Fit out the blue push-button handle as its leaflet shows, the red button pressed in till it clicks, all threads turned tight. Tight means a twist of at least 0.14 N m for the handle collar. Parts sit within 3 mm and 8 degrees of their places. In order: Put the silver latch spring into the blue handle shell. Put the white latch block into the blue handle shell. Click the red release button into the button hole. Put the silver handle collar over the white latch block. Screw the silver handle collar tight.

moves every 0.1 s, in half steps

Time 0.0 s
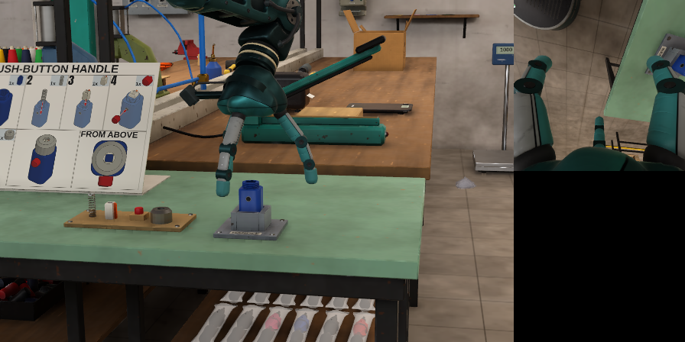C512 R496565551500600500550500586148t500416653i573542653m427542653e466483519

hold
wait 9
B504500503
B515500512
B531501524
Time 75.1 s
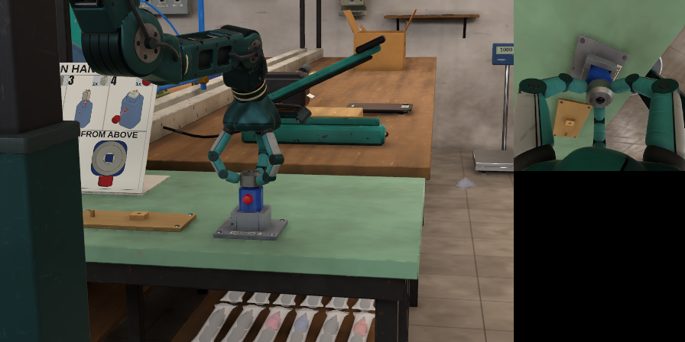C512 R495580603497600492465491407039t500471636i524514636m476514636e453516537

Ri502501500m498501500
hold
Rt500499500
Ri501501500m499501500
R500500500500488500500t500499501
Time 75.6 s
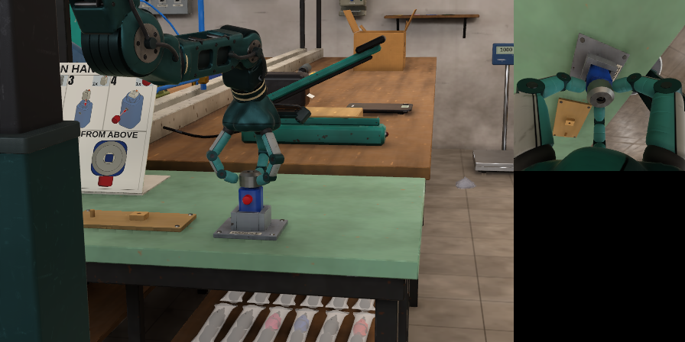C512 R495580603497600492465491407044t500469636i526515636m474515636e453516537

R500500500500468500500
R502500498500440500500
R500500498498416500500
R500502500500400500500
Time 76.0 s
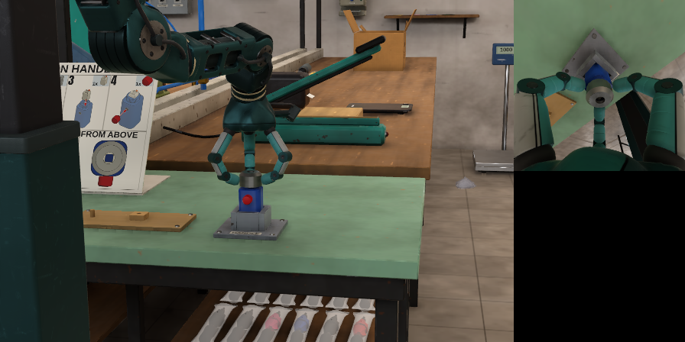C512 R495580602501600490511490401045t500469636i526515636m474515636e455515538

R502500502500394500500
R502500500500392500500
R502498502500392500500
R500500502500392500500
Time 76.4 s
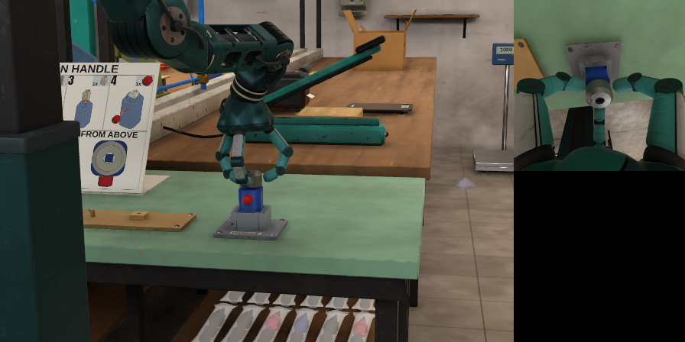C512 R495580603508600494576490436045t500469636i526515636m474515636e462510543

R500500502500392500500
R500500500500392500500
R500498500498392500500
R500498500498394500500
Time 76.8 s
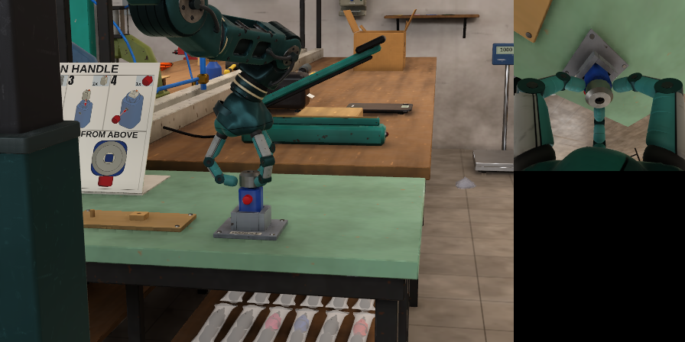C512 R495580603510599501599490507045t500469636i526515636m474515636e467503552

R500498502498392500500
R498500502500392500500
R498500502500392500500
R498500500498392500500
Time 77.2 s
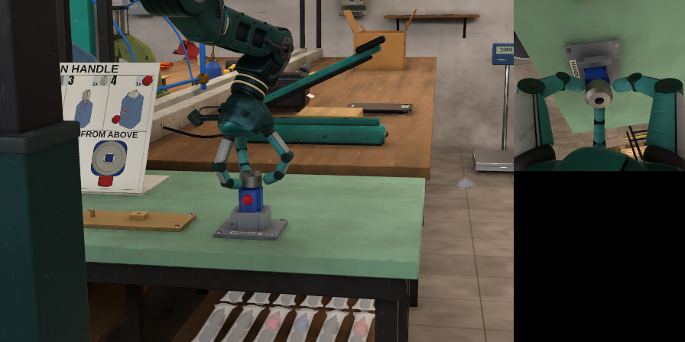C512 R495580603507599508567490574045t500469636i526515636m474515636e469496560

R500498500498394500500
R498498500500394500500
R498500500500392500500
R498500500500392498500
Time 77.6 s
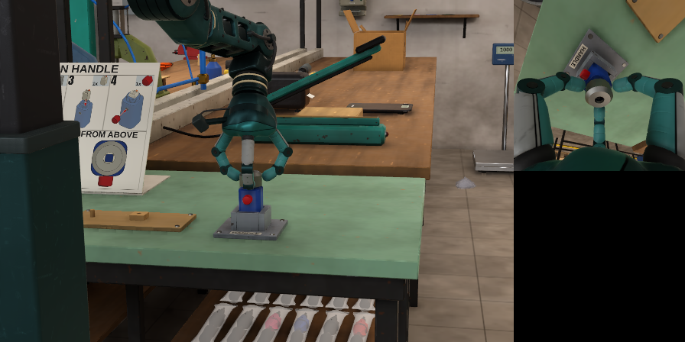C512 R495580603499599510497490599045t500469636i526515636m474515636e465498562

R500500500500394498500
R500500500500394498500
R498500500500392498500
R498500498500392500500
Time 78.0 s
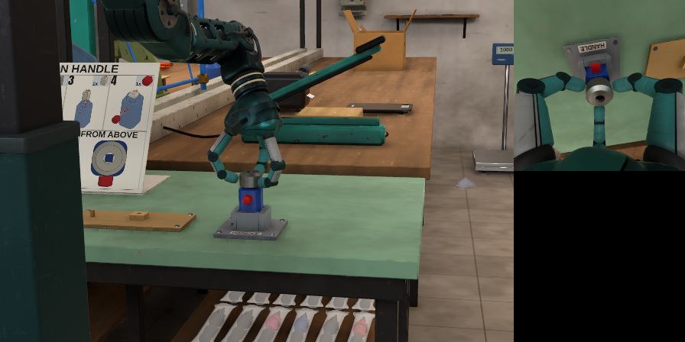C512 R495580603493600507430490571045t500469636i526515636m474515636e458505555

R498502498500392500500
R500500498500392498500
R500500498500392498500
R500500498500394500500
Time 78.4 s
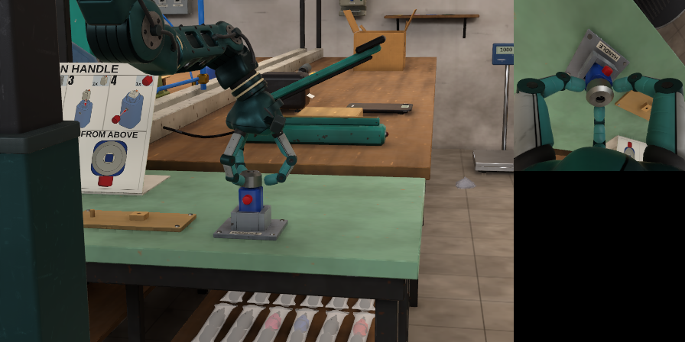C512 R495580603490600500400490502045t500469636i526515636m474515636e453512546

R500502500502394500500
R500500500502406500500
R500500500502424500500
R502500500500450500500
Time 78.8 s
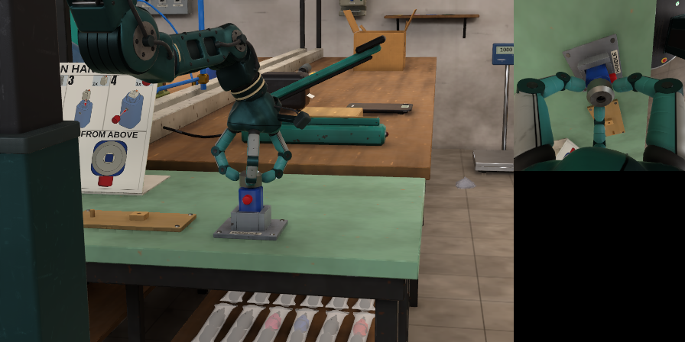C512 R495580603492600495418491444045t500469636i526515636m474515636e451515540

R502500500500476500500
hold
hold
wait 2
Rt500504500i496498500m504498500
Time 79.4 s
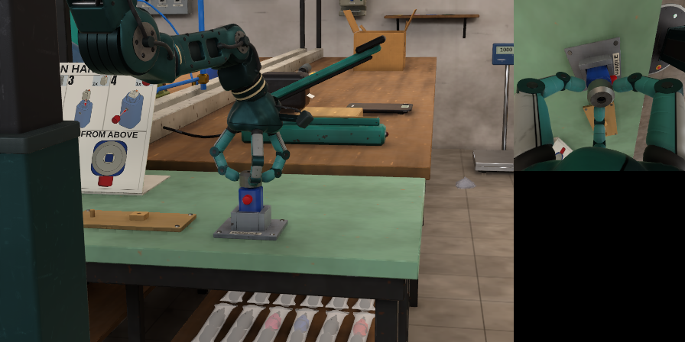C512 R495580603492600494421490440045t500469636i526515636m474515636e452515539

hold
Rt500505500i496498500m504498500
Rt500504500i499499500m504498500
Rt500504500i501500500m499500500
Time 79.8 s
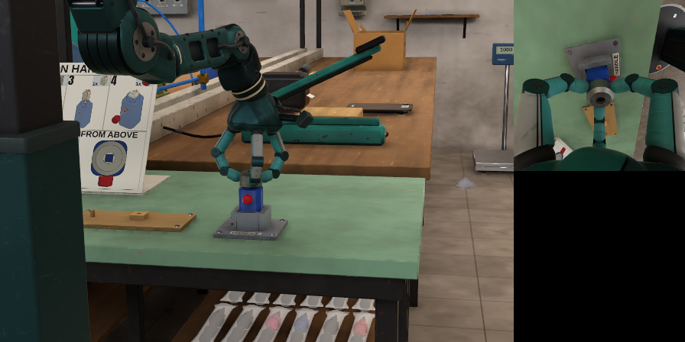C512 R495580603492600494421490440037t500474636i523514636m477513637e452515539

Rt500501500
Rt500500499i496498498m503498498
Rt500502498i492496496m508496496
Rt500504497i490495495m509495495
